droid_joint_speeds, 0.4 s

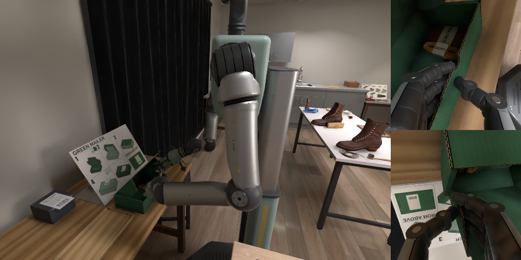R joints 11 35 -93 106 71 -38 -56, 410 -113 118, 85 7 -53, -2 99 11, 0, tips 0 -4 143, 23 3 144, 0 11 147, -23 12 148. L joints -13 18 -18 96 -43 -25 62, 390 36 54, 34 -65 -68, -93 -11 -36, 0, tips 0 6 143, 23 -10 146, 0 -11 146, -23 -11 147. Torso joints 922. Base. Camera 115 808 688, 9 -93 -36, -99 -11 1

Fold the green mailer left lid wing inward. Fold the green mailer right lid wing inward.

[0.00, 0.00, 0.00, 0.00, 0.00, 0.00, 0.00, 1.00, 0.000, -0.004, 0.003, 0.000, 0.000, 0.000, 0.000, 0.000, 0.000, 0.000, -0.003, 0.000, 0.00, 0.00, 0.00, 0.00, 0.00, 0.00, 0.00, 0.99, 0.000, 0.014, 0.004, 0.000, -0.013, 0.003, 0.000, -0.014, 0.004, 0.000, -0.014, 0.004, 0.000, 0.000, 0.000, 0.000]
